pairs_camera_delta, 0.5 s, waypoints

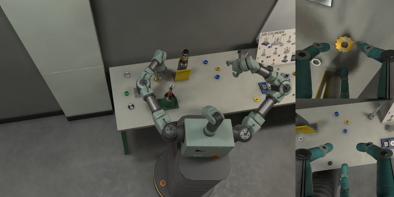R 568 -205 1798, -2 -3 100, 89 46 3, 59, tips 0 -37 146, 32 19 146, -33 19 146. L 84 -191 2136, -2 46 89, -81 -53 25, 73, tips 0 45 146, 39 -22 146, -39 -22 146. Base. Camera 2692, 2 -47 -88

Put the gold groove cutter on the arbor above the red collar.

R: position x=+0 y=-1 z=+0 grip=+1 thumb thumb_x=+0 thumb_y=+1 thumb_z=+0 index index_x=+0 index_y=+0 index_z=+0 middle middle_x=-1 middle_y=+1 middle_z=+0 | L: position x=-1 y=+28 z=+52 rotation rx=-0.4 ry=-0.4 rz=-0.8 grip=+1 thumb thumb_x=+0 thumb_y=+0 thumb_z=+0 index index_x=+0 index_y=+0 index_z=+0 middle middle_x=+0 middle_y=+0 middle_z=+0 | base forward=+0 left=+0 turn_left=+0.0
